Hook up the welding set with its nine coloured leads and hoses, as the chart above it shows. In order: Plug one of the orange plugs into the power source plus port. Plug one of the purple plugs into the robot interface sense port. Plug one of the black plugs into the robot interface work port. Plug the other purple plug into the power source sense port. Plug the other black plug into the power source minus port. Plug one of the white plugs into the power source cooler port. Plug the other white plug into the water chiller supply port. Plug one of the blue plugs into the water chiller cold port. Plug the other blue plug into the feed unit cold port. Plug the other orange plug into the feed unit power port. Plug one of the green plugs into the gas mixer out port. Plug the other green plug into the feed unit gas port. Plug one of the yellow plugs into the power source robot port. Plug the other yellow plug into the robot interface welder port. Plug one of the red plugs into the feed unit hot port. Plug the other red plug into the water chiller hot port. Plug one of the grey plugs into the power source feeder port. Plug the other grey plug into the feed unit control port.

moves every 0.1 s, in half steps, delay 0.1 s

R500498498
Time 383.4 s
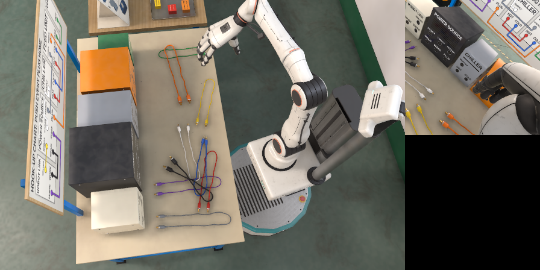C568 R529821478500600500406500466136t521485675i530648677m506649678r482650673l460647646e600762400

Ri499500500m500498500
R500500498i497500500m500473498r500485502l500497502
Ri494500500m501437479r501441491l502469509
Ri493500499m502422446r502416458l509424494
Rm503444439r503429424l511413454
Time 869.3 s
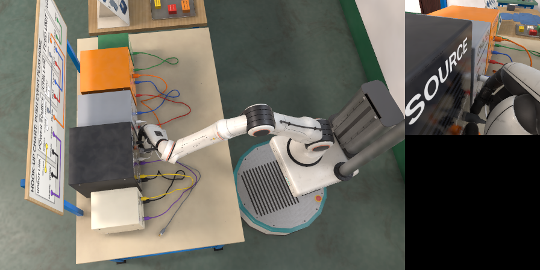C568 R435895402447585493486500599005t523548654i526585657m509564589r486561580l469560572e560782383

R530466504502498492500m500499508r500497510l501497508
R545454509503498484500i499501501m500500508l500499505
R547460511t500499501m500499508r500500505l501500505
R537474507499500494500r500500503l500500502
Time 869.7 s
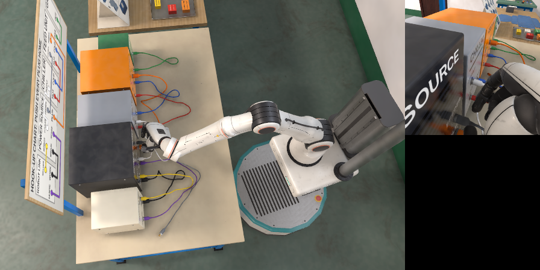C568 R441889403452587493486499599013t524543654i525592656m509563599r486558589l469556580e565776384

R522490504m500500503r500500503l501500502
Rm500500502l500500502
Rr500499502l501500502
hold
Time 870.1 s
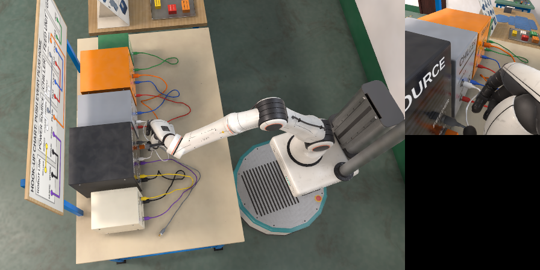C568 R446885403454588493485500599013t524542655i524591657m509562604r486558592l469556582e569772384

R506494499l501499501
R522480490500494500500l500499501
R538466475500488500500l500499501
R546458442500480502500
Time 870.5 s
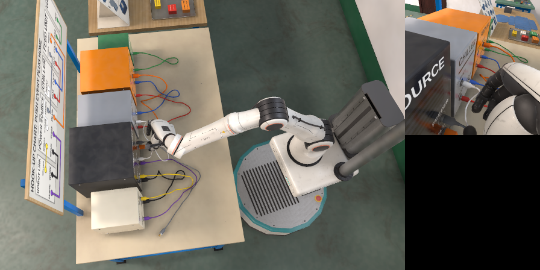C568 R447884403454589492484500599013t524542655i524591657m509561605r486557594l470556584e570770384

R548460412500472500500
R545470395500470498500
R538484389500470498500
R532498388500470500500
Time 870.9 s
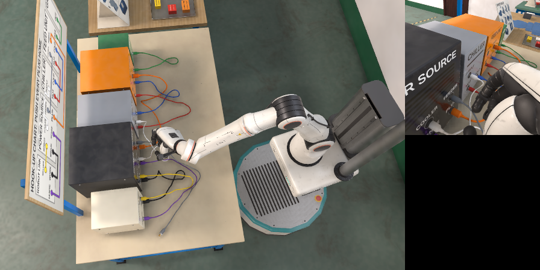C568 R457876385456588485466500594013t524542655i524591657m509562605r486557594l470555585e582761381

R531508386498470500500
R531516386498470500500
R529524387498472500500
R526534389498472500500
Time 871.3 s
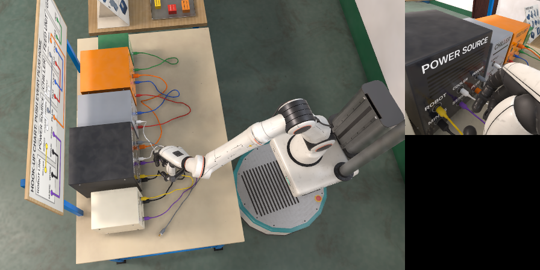C568 R463878360460589476447499585013t524542655i524591657m509562605r486557594l470555585e586759375

R524540391498472500500
R521548394498474500500
R518554398496476499500
R518562402496476501500
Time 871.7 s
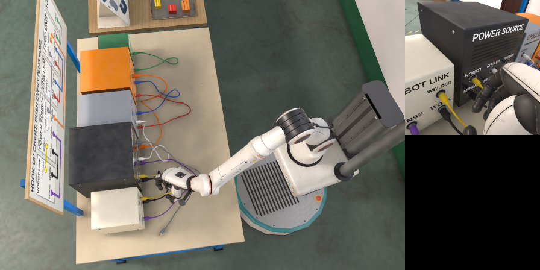C568 R468885338465589470433499574013t524542655i524591657m509562605r486557594l470555585e584762368

R515568405498478502500
R511568416498482502500
R507570426498484502500
R503560445498490502500
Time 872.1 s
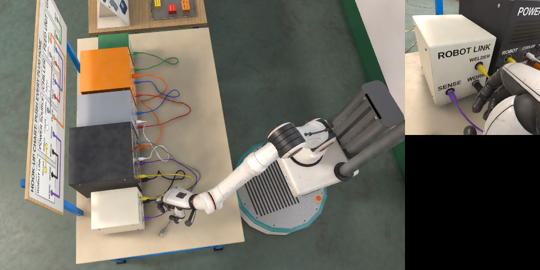C568 R471901314472589464421500561013t524542655i524591657m509562605r486557594l470555585e578771358

R498544467
R497524485
hold
hold
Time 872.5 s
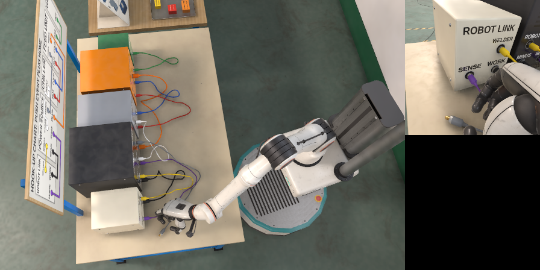C568 R471912306473589462418500557013t524542655i524591657m509562605r486557594l470555585e574779352

hold
hold
hold
R499498504
hold
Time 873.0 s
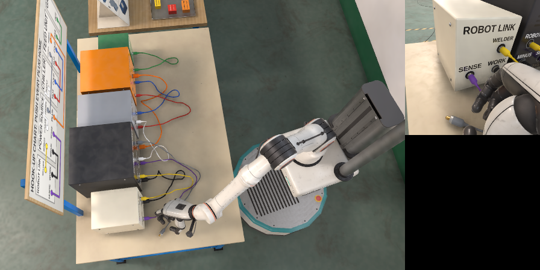C568 R471912306473588462418500557013t524542655i524591657m509562605r486557594l470555585e574779352

hold
hold
R484520489500498500500
R468542477500496500500
R473544482500496498500
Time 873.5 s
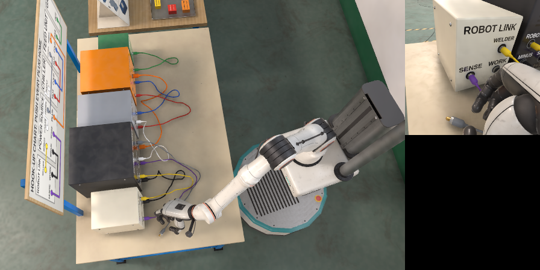C568 R469913305473588462418500557013t524542655i524591657m509562605r486557594l470555585e572781351

R485528491
R495512497
hold
R498502500498498500500
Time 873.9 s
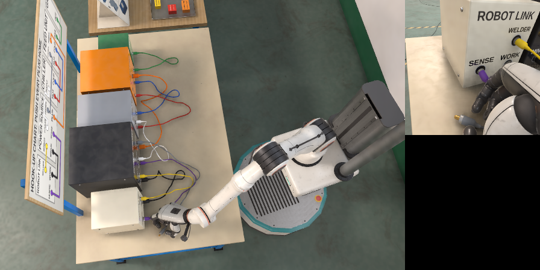C568 R465920302473589462417499556012t524542655i524591657m509562605r486557594l470555585e568787349

Ri500500499
hold
R500498500
R500480500i500501500
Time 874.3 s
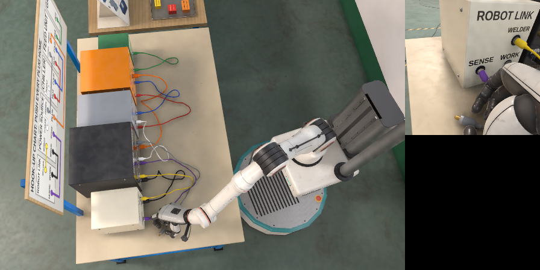C568 R465920302472588462418499557012t524542655i525590656m509562605r486557594l470555585e568788349

R498460500
R498446502i500502501
R502450502
R504468503i500500501
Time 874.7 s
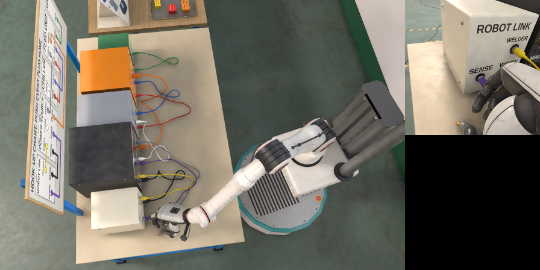C568 R465914302473588461417499556012t524542655i525591656m509562606r486557594l470555585e571783351

hold
hold
hold
R517476507500506500500
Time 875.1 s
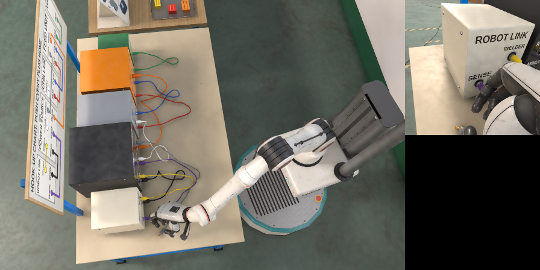C568 R465909302474588461417500555013t524542655i525591657m509562606r486557594l470555585e572781352

R534452515500516500500
R537430522500532500500
R531424531500548500500
R518438532502554498500
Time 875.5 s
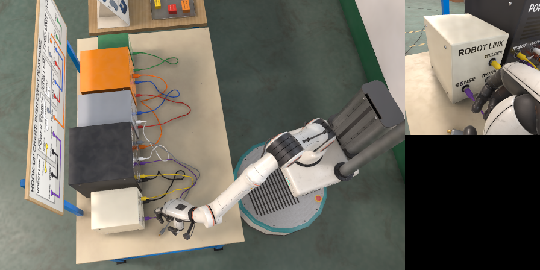C568 R470898305467588465428500569013t524542655i525591657m509562606r486557594l470555585e578774352

R506462534503556496500
R492488531502556498500
R480510529502556498500
R467532524502550498500
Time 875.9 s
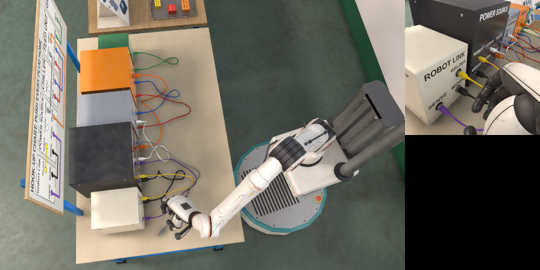C568 R470891313456588482462500593013t524542655i525591657m509562606r486557594l470555585e580775349

R456548518502540500500
R455548509500524500500
R462536505
R477516504
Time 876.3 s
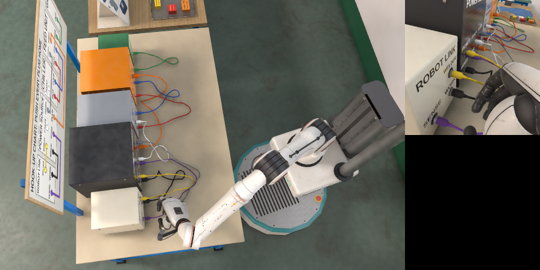C568 R460901316454589494487500599013t524542655i525591657m509562606r486557594l470555585e570791343

hold
hold
hold
R482508496498500510500
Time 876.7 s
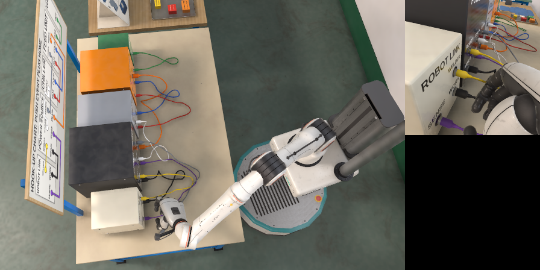C568 R459902317454588494486500599013t524542655i525591657m509562606r486557594l470555585e568795342

R465518493496500518500
R458526494498498520500
R460524494498498520500
R474524497497500514500
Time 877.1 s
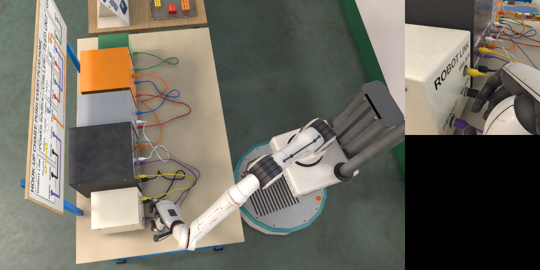C568 R451906315444583492486499599013t524542655i525591657m509562606r486557594l470555585e566800341

R488520500
R494520501
R496520501
R498512502
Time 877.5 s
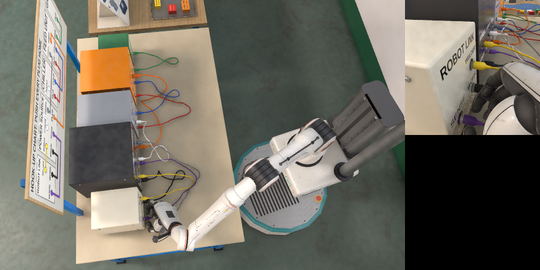C568 R447911314441580492486500599013t524542655i525591657m509562606r486557594l470555585e564807340

hold
hold
Rt500503500i500497500
Rt500505500i500494500
hold
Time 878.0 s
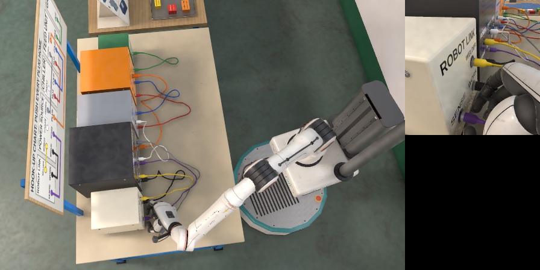C568 R447912314441580492486500599012t524543655i525591657m509562606r486557594l470555585e563808340

Ri501495500
Rt500502500
Rt500502500
Rt501499499i500498499
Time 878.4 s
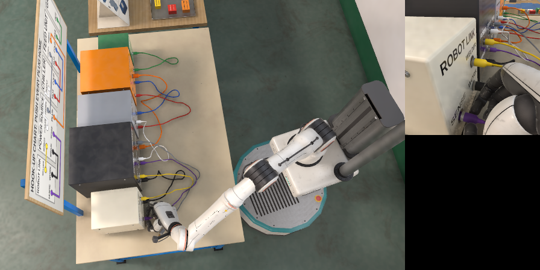C568 R447912314441580492486500599004t524548655i526584657m509562606r486557594l470555585e563808340

Rt501501499i500496498m500500498r500501499l501500499
Rt501504498i501493497m500499495r500500496l501501496
Rt500505498i501493497r500500496
Rt500505498m500500495r500500496l501501496
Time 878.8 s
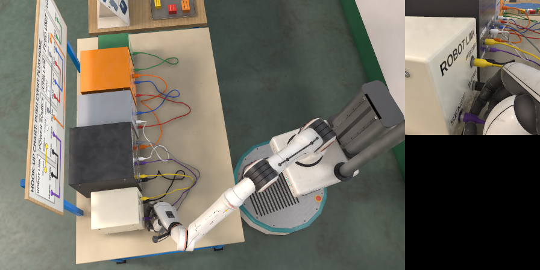C568 R447912314441580492486500599001t525549654i526582656m509561602r486557591l470556582e563808340

Rt500504499i501495499m500500495r500500496l501501496
Rt500505498i501495498r500500496
Rt501510496i502490495m500500496r500501496l500500497
Rt502515493i503485492m500500496r500501496l500500497
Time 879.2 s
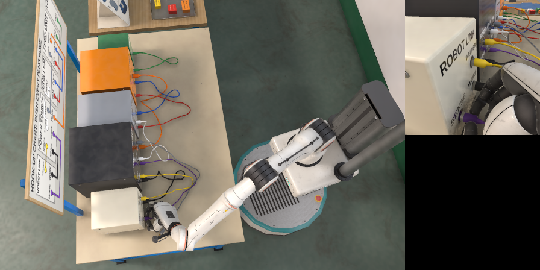C568 R447912314441580492486500599001t525549654i526581657m509561597r486557586l470557578e563808340

Rm500500496r499501496l500501497
Rt502515493i503484492m500501496r499501496l500501497
hold
Rm500502498r500502498l500501498
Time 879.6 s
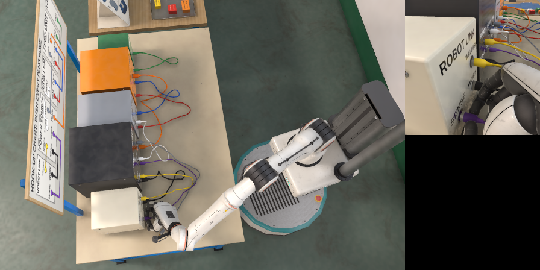C568 R447912315441580492486500599000t525550654i527581656m509561592r486558582l470558574e563808340

R500496500500500498500t501516493i501482491m500502498
R500494500502500490500t501518492i501481490r500502499l500501499
R500492500503500484500t502518491i503481489r499502499
R496494499
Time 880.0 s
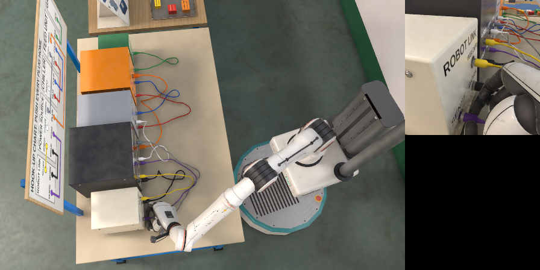C568 R447912315445583493487500599000t525551654i529581657m509564589r486560580l469559572e563809340

R493496495
R493498496
R489496494
hold
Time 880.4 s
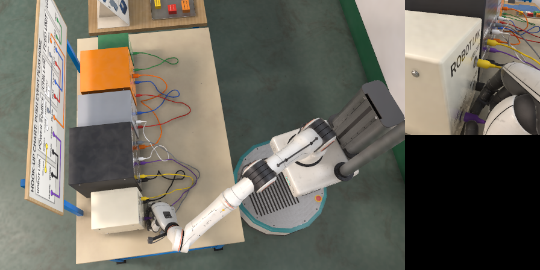C568 R447912314447585493487500599000t524551653i526581656m509564589r485561580l469559572e562811340

hold
hold
R495494497t502509497i502490496
R496494497500498498500t500499500i500499500
R498496498i500501500
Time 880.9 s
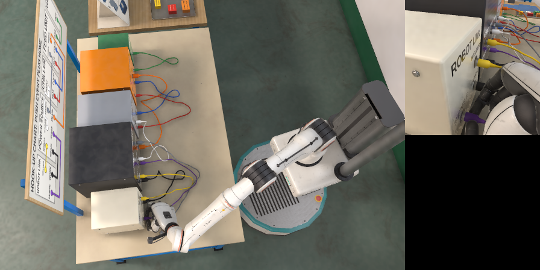C568 R447912314447584493487500599000t524551653i526582656m509564589r485561580l469559572e562811340

Rt500498500
R500496500t500498500i500500499
R502494500t500497500i500501499
R506488501t500493500i499507499m500499506r500497504l501498503
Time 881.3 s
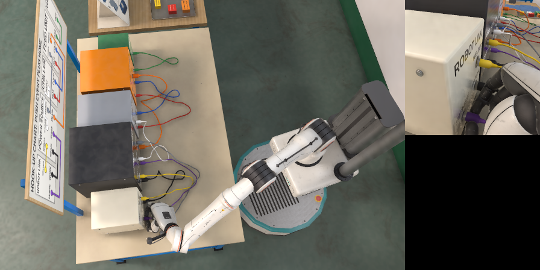C568 R446912314447585493486500599003t524550653i525585657m509564589r485561580l469559572e562811340

R513478505t500494501i499507499m500499508r501496505l501496505
R532464513500500492500t501496501m500499508r500498509l501497507
R551456518501500486500i500501500m499500508r500499506
R552460516502502490500m499499508l501500503
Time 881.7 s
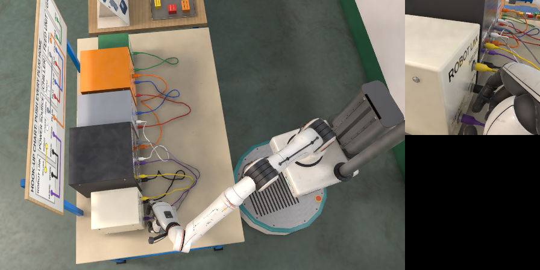C568 R448909314448585493486500599013t524543654i524592656m509563596r486557584l469556576e564805341

R540476512r500500503l501500502
R521490506i500499500m500500503r500500503l501500502
R507496504500500498500m500500502r500500503l500500503
Rr500500503
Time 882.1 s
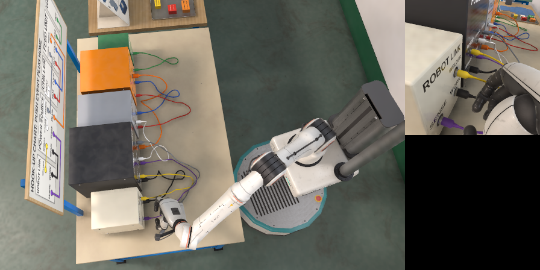C568 R458902316452588493486500599013t524543654i525592656m509562604r486557590l470556581e568795342

Rl500500503
R504496503
R520486502500496500500
R541476500500490500500t500497500i500502500
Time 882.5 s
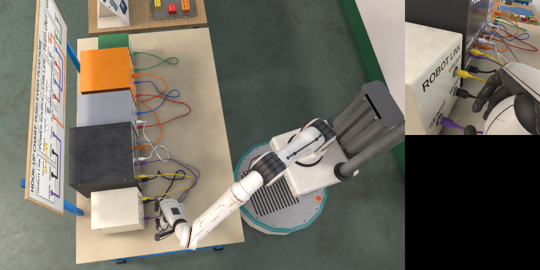C568 R458902316453588493486500599013t524543654i525592656m509561605r486557594l469555585e568795342

R560478487500476500500
R563496470500462498500
R547528456500458498500
R523554456500462500500
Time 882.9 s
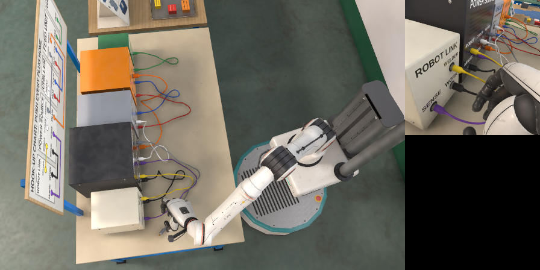C568 R469899312455588485469500595016t524540654i525594656m509562606r486557594l469555585e576783344

R505560466500476500500
R494548480500490500500
R493526493
hold
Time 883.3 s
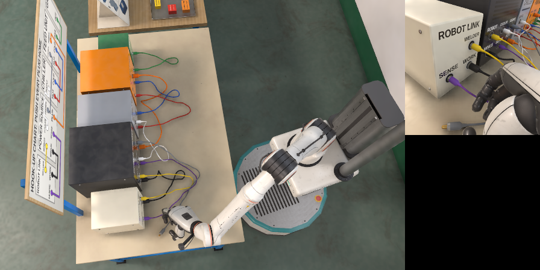C568 R472910304459588478452499588016t524540654i525594656m509562606r486557594l469555585e575786341

R501496504498500500500
hold
hold
R478522496
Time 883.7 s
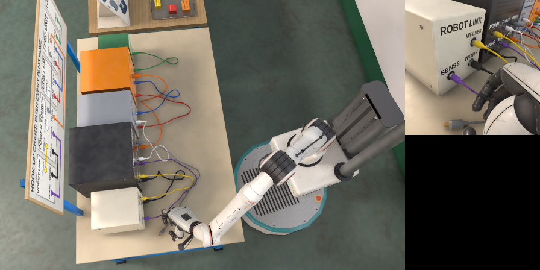C568 R471911303459588477451500587016t524540654i525594656m509562606r486557594l469555585e575787341

R459542492
R463546493
R482528496
R494512501
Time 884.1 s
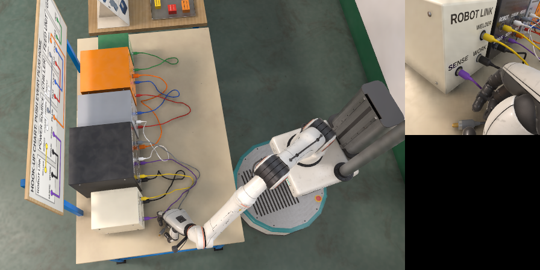C568 R466918302460589478452500588017t524540654i525594656m509562606r486557594l469555585e570795339

Ri499500500
R500498502
hold
hold
R502502500
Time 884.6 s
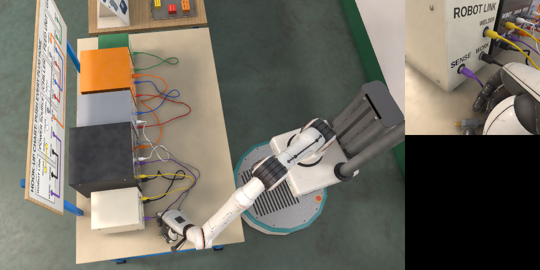C568 R464920302459588478452500587017t524540654i524594656m509562606r486557594l469555585e569797339

R502506500
R500508502
R500506502i500501500
R502506502
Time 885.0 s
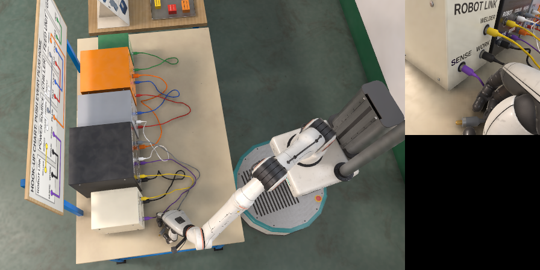C568 R464922301459588478452500587017t524540654i524594656m509562606r486557594l469555585e569798338

R502498502
Rt499499501i499501501
hold
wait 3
R502496498500512500500i499500500
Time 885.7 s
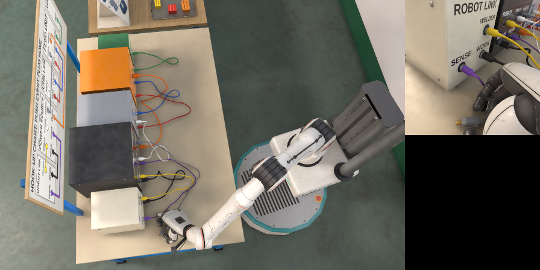C568 R464922301459588478452500587017t524539655i524594657m509562606r486557594l469555585e569798338

R505496497500524500500t500503500i500497500
R505498495500518500500t501509500i501491500
R502500498t500503499i500497499
Rt501507497i501492496m500500496r500500497l501500497
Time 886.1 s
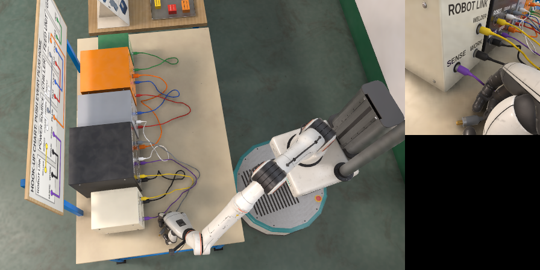C568 R465921301457588482462500592013t524542655i524592657m509561605r486557594l469555585e569802336

Rt500499500i501496500m500501500r500499500l501500500
Rt500500501m500500501r500500501
Rt500500502i500498502
Rt500503500i500497500
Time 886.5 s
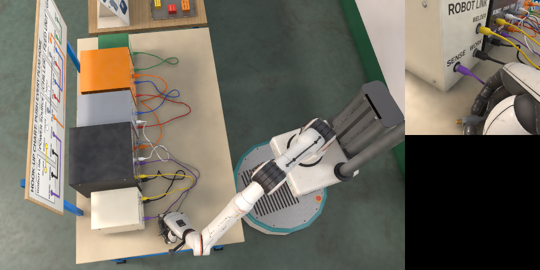C568 R464922301457588483462500592007t525546654i525586656m509562604r486557593l470555584e569802336

Rt500505500
Rt500505498i501494498m500500498r500500498l500500498
Rt501510496i502489495m500500496r500500496l500500496
Rt502514493i503485492m500500495r500500496l501500496
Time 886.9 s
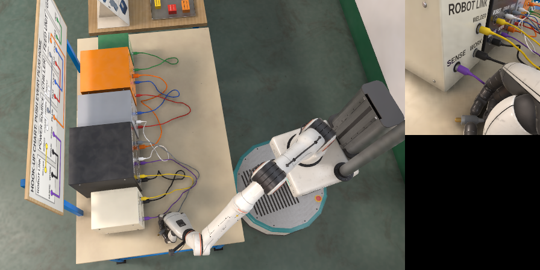C568 R464921301457588482462500592002t525549655i526584657m509561605r486557594l470555585e569802336

R502496502m500500495r500500496l501501496
R502492502t501515493i502486493m500500495r500500496l501501496
R500486502m500500496r500500496
R500476502m500500496r500501496l500501497
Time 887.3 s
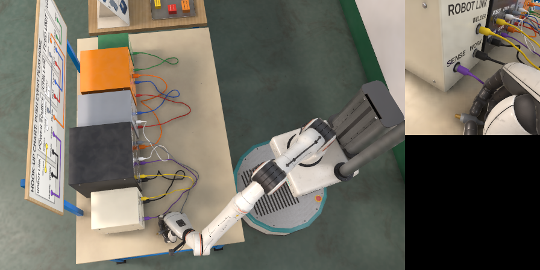C568 R465921301457588482462500592000t526551654i526580655m509561598r486557588l470556579e569801336

R502468502t501515493m500500496r500501496l500501497
R502460502m500500496r500501496l500501497
R502462502m500501496r500501496l500501497
R502476502
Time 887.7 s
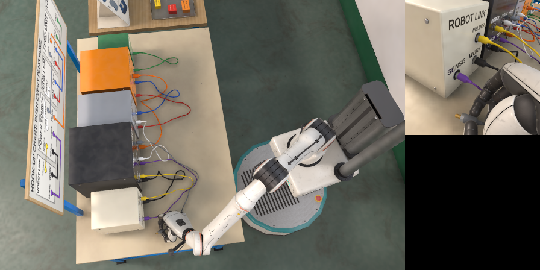C568 R464915301457588482462500592000t525551654i526580656m509561593r486558583l470558575e571797337

Rm500502498r499502498l500501498
R500498502
hold
Rm500501499r500502499
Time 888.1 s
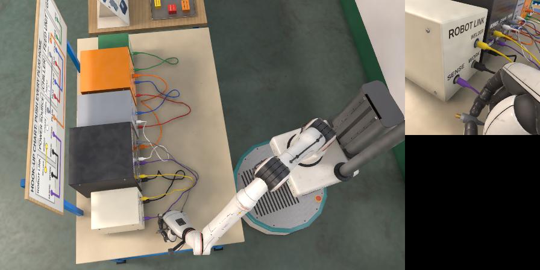C568 R464912301457588482462500592000t525551654i526580656m509563590r486559580l469559573e571796338

R504496503
R523488509
R548476516
R570460536
